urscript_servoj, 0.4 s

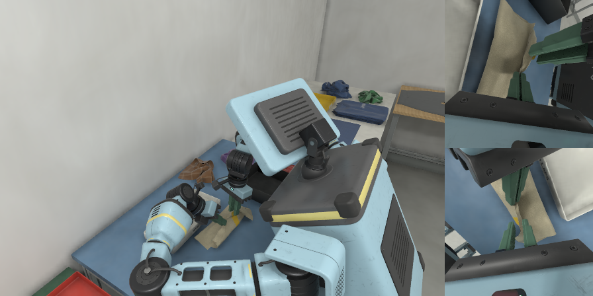R joints 147 17 -107 117 106 -67 22, 390 -9 75, 5 8 -100, 96 -29 3, 16. L joints 110 36 -82 104 121 -76 -18, 408 43 49, -44 -51 -74, -86 0 51, 2. Torso joints 362. Base. Camera -28 707 821, 47 -72 -50, -84 -54 -1
servoj([2.5616, 0.2929, -1.8692, 2.0448, 1.8510, -1.1736, 0.3758]) # right
rq_move(217) # right
servoj([1.9146, 0.6223, -1.4249, 1.8186, 2.1073, -1.3190, -0.3064]) # left
rq_move(251) # left
set_torso([0.362])
set_base([0.000, 0.000, 0.0000])

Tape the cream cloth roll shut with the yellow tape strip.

servoj([2.5643, 0.2869, -1.8692, 2.0413, 1.8538, -1.1807, 0.3768]) # right
rq_move(254) # right
servoj([1.9143, 0.6226, -1.4244, 1.8176, 2.1086, -1.3191, -0.3068]) # left
rq_move(255) # left
set_base([0.000, 0.000, -0.0001])
